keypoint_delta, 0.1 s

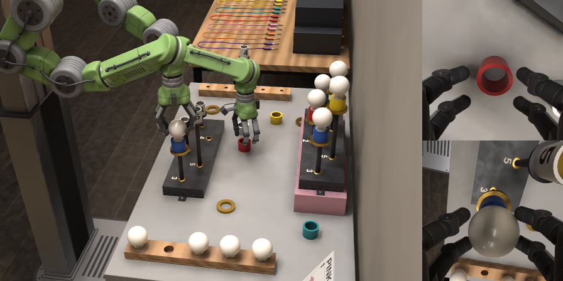R -137 893 1407, 0 100 0, 100 0 5, 46, tips 19 -31 146, 18 31 146, -18 31 147, -18 -31 146. L 77 1068 1612, 0 100 0, -33 0 94, 49, tips 19 33 146, 18 -32 146, -18 -33 146, -18 33 146. Base. Camera 1121, -2 56 83, 100 4 0

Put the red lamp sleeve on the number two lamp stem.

R500501500502499473497499528t500500500i500499500m500500500r500500500 L500500500498500504501500496t500500500i500500500m500500500
